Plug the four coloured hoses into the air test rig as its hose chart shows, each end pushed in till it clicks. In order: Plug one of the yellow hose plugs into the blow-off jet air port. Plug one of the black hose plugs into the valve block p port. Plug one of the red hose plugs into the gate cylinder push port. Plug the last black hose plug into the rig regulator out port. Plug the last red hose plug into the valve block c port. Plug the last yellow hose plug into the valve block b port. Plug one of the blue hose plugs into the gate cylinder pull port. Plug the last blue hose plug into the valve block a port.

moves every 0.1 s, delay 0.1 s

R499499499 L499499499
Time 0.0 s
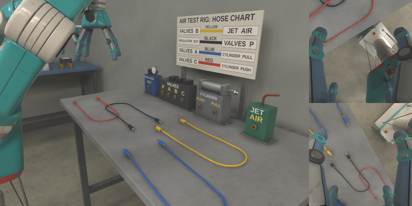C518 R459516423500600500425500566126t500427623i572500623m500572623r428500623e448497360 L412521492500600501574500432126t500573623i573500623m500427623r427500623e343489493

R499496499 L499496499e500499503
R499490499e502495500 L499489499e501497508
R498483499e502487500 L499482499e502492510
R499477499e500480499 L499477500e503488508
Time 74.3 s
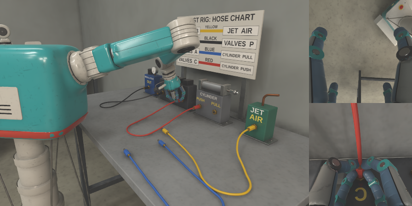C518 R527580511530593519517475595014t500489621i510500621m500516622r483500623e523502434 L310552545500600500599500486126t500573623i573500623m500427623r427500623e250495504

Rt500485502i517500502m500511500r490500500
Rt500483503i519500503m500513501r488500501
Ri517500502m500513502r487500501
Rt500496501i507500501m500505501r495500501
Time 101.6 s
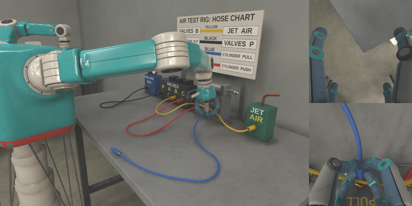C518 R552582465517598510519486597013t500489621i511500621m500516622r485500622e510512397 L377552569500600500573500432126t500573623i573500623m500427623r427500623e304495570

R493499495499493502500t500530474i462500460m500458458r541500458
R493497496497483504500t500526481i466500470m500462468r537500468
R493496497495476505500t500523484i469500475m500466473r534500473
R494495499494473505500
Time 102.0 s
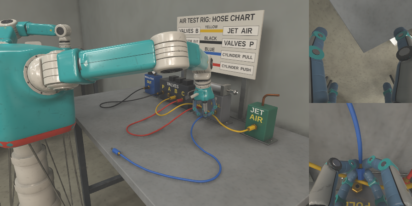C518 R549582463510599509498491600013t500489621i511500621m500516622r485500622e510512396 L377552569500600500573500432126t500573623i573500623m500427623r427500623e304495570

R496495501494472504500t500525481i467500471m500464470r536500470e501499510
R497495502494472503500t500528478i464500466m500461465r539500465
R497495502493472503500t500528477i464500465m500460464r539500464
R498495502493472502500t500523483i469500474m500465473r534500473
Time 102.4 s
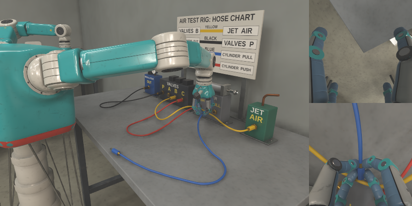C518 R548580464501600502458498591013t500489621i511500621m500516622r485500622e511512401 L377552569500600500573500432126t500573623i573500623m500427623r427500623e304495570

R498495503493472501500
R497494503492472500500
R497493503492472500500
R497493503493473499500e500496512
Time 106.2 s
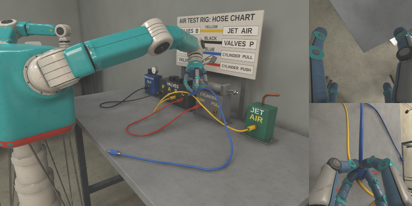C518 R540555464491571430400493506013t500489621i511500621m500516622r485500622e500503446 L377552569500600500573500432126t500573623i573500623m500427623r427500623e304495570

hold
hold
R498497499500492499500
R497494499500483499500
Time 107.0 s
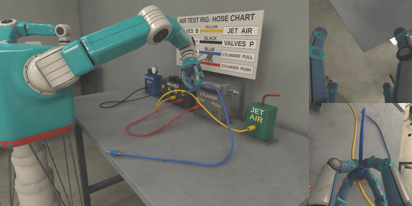C518 R539551463517571432405493469013t500489621i511500621m500516622r485500622e499490435 L377552569500600500573500432126t500573623i573500623m500427623r427500623e304495570

R493484496500472499500e494473474
R493485496500475499500
R495488497500480500500
R497491498500486500500
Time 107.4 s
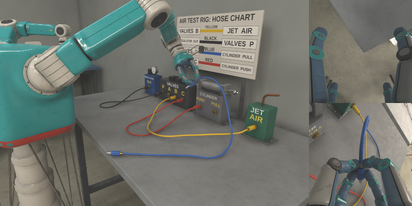C518 R537545462543571444425494434013t500489621i511500621m500516622r485500622e498481425 L377552569500600500573500432126t500573623i573500623m500427623r427500623e304495570

R498494499500493500500
hold
hold
hold
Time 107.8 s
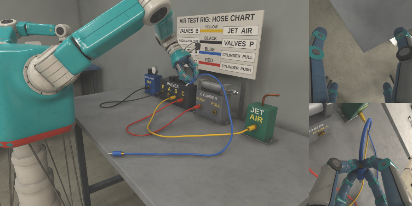C518 R537544462548571448431493428013t500489621i511500621m500516622r485500622e497480423 L377552569500600500573500432126t500573623i573500623m500427623r427500623e304495570

R502505498502512503500
R504512497505524506500
R506515497508530507500
R505513497509531506500e507517510
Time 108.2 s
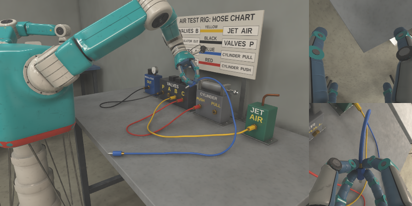C518 R538548461527577442414492450013t500489621i511500621m500516622r485500622e500485426 L377552569500600500573500432126t500573623i573500623m500427623r427500623e304495570

R504511497509531505500e506516507
R503510497510530504500e508516503
R504511497511530503500e507514497
R504510496511531502500e508513494
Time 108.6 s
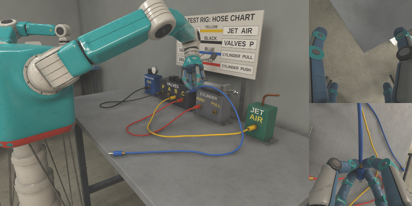C518 R539554461496586449401490492013t500489621i511500621m500516622r485500622e503491428 L377552569500600500573500432126t500573623i573500623m500427623r427500623e304496570

R503509496511531501500e508511489
R503509496511531500500e507508485
R504509496511531498500e506505481
R503509497510531497500e504502478
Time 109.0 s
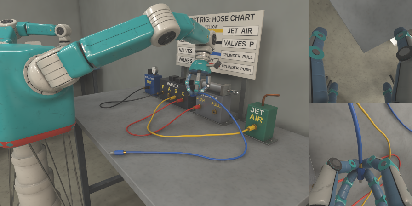C518 R540559460477593470407489536013t500489621i511500621m500516622r485500622e506495421 L377552569500600500573500432126t500573623i573500623m500427623r427500623e304496570

R502509498510531496500e504501475
R502509497509530495500e504503470
R503509497508531494500e502503468
R503509497508531493500
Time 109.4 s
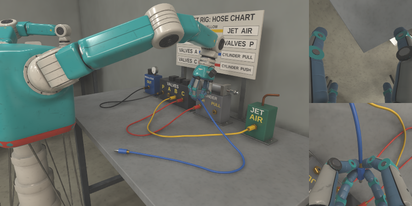C518 R541564460476597493432488572013t500489621i511500621m500516622r485500622e507496409 L377552569500600500573500432126t500573623i573500623m500427623r427500623e304495570

R502509499507531492500
R502509499506531491500
R503510499505531491500
R503510499503531491500
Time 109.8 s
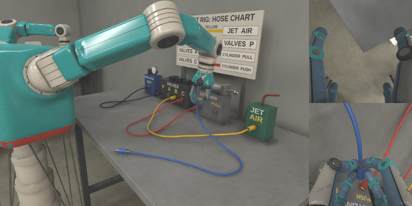C518 R543569460491599510469488594013t500489621i511500621m500516622r485500622e506495398 L377552569500600500573500432126t500573623i573500623m500427623r427500623e304495570

R503511500502531491500
R504513502501530491500e500502495
R506516503500526492500e503506502
R509519505500521493500
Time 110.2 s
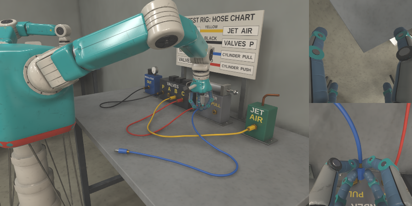C518 R546575460509599511509488599013t500489621i511500621m500516622r485500622e506496396 L377552569500600500573500432126t500573623i573500623m500427623r427500623e304495570

R510518506500512496500
R509516506
R506509503500501500500
hold
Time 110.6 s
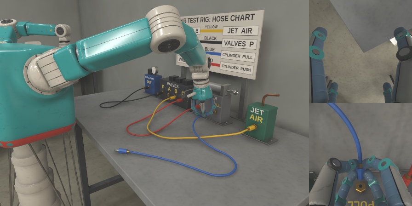C518 R550582463514599509520488597013t500489621i511500621m500516622r485500622e507499401 L377552569500600500573500432126t500573623i573500623m500427623r427500623e304495570

hold
hold
hold
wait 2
R499497499
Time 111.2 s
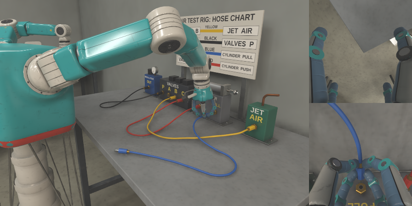C518 R550582463514599510520488597013t500489621i511500621m500516622r485500622e507499401 L377552569500600500573500432126t500573623i573500623m500427623r427500623e304495570

hold
hold
R500499500
hold
R502498501
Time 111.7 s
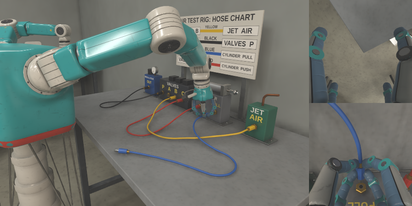C518 R550582463514599509520488597013t500489621i511500621m500516622r485500622e507498401 L377552569500600500573500432126t500573623i573500623m500427623r427500623e304495570

R506498504499500500500
R507498505
R505498504
R504498502
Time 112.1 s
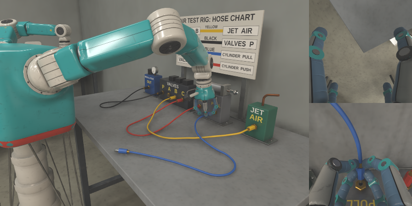C518 R552582465514599509520489597013t500489621i511500621m500516622r485500622e508499404 L377552569500600500573500432126t500573623i573500623m500427623r427500623e304495570

R505498502
R506498504
R507499505
R509499506t500526480i466500469m500462468r538500468
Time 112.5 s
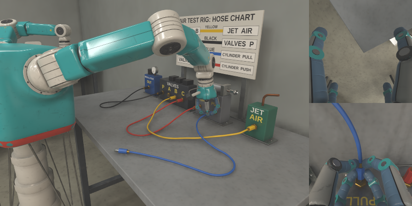C518 R554582466513599508520489597013t500489621i512500621m500516622r485500622e509501406 L376552569500600500573500432126t500573623i573500623m500427623r427500623e304495570

R512498507t500529476i463500463m500459462r540500462
R513498508t500531472i461500457m500457456r542500456
R515499509i461500458
R513499508
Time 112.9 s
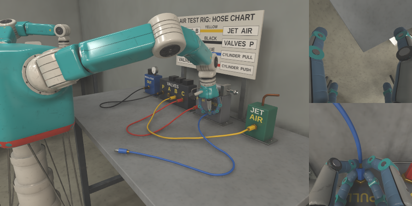C518 R556581467512599508519490598013t500489621i511500621m500516622r485500622e509503410 L376552569500600500573500432126t500573623i573500623m500427623r427500623e304495570

hold
R510499506
R506499503
R502499501
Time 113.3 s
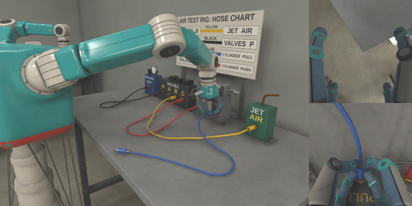C518 R556581467513599508519490598013t500489621i511500621m500516622r485500622e509502409 L376552569500600500573500432126t500573623i573500623m500427623r427500623e304495570

R499499499
R498499498
hold
hold
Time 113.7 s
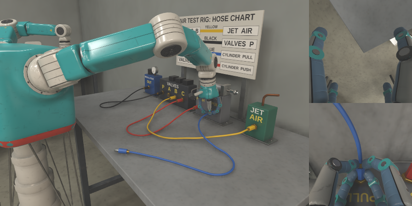C518 R556581467514599509520489597013t500489621i511500621m500516622r485500622e509502407 L377552569500600500573500432126t500573623i573500623m500427623r427500623e304495570

Rt500530474i462500460m500458457r542500457
Rt500522483i470500473m500465471r534500471
Rt500502497i493500494m500488492r511500492
Rt500486502i513500502m500508501r491500501
Rt500484502i516500502m500512501r488500501
Rt500483503i518500503m500513502r487500502
R499499499t500492501i510500502m500511501r491500501
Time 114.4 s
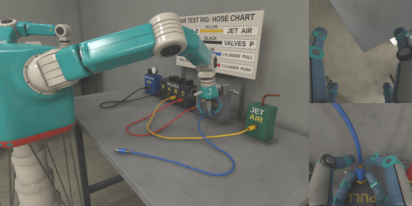C518 R556582467514599509520489597036t500474623i524500622m500524623r475500623e509502407 L377552569500600500573500432126t500573623i573500623m500427623r427500623e304495570

Rt500499500i503500500m500508500r497500500
Ri499500500m500507500
Rm500505500r501500500
Rr501500500
hold
R499495501m500503500e499496502
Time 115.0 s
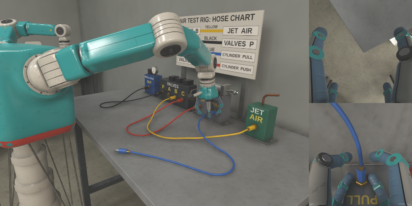C518 R556582466514599509519489597043t500473623i527500623m500529623r473500623e509502407 L377552569500600500573500432126t500573623i573500623m500427623r427500623e304495570

R494484497m500502500e496488495
R488471492500500501500
R482465484m500497500
R480466480m500496500
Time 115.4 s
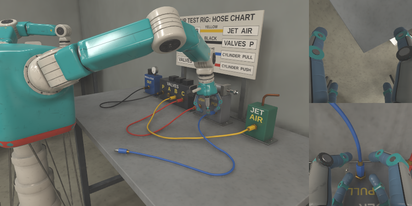C518 R552574464513599509520489597044t500473623i527500623m500531623r473500623e506495400 L377552569500600500573500432126t500573623i573500623m500427623r427500623e304495570

R483477479
R487489481
R493496488
hold
